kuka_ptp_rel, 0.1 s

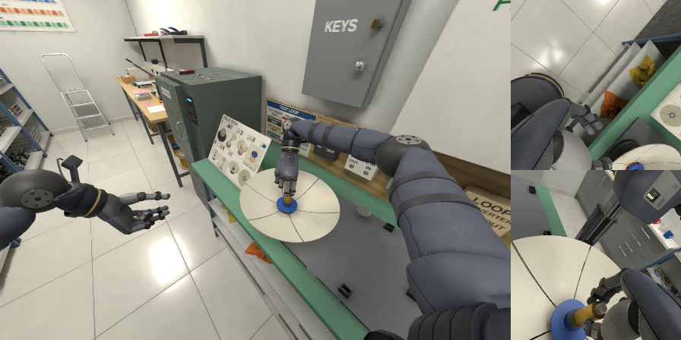R joints 96 40 -104 65 129 -105 -125, 525 -276 1035, -1 0 -100, -87 49 1, 17, tips 15 31 124, 24 63 125, 6 63 125, -10 40 64, -21 39 57. L joints 63 56 -52 117 -90 75 -25, 506 121 1112, 24 -92 -31, -6 -33 94, 41, tips 15 -19 125, 23 -75 126, 7 -75 125, -10 -40 66, -21 -39 60. Torso joints 744. Base. Camera 133 -26 1469, 76 -24 -61, -30 -95 0

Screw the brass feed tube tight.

R: PTP_REL {A1 -0.23, A2 2.64, A3 0.88, A4 2.12, A5 1.26, A6 3.86, A7 6.70}
R: GRIP(2.4)
R: SET_ring({ring_x 0.0, ring_y 0.0, ring_z -1.1})
L: PTP_REL {A1 0.05, A2 -0.05, A3 -0.02, A4 0.09, A5 -0.07, A6 0.04, A7 0.14}
L: GRIP(41.3)
